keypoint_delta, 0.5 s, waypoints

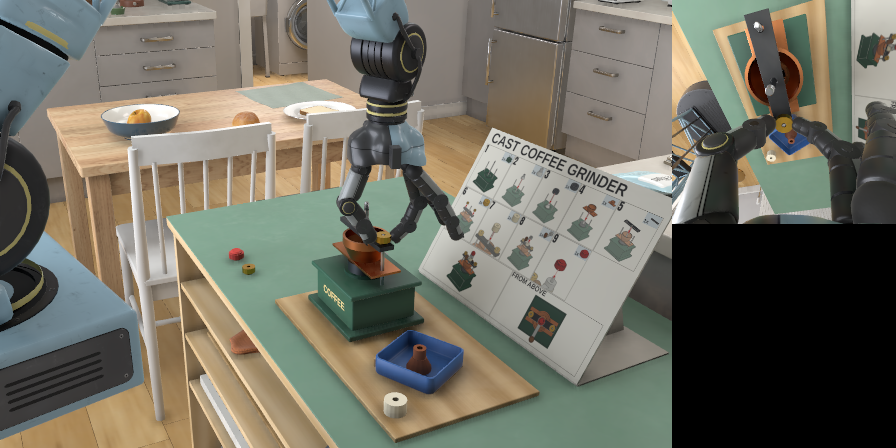R 75 477 1093, 0 100 -1, 98 0 18, 20, tips 0 -23 175, 30 108 169, 0 20 178, -30 108 169. Camera 1445, 0 39 92, 100 0 0

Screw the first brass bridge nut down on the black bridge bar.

R500499499520500523480500478t500502500i500496502m500495499r500494503
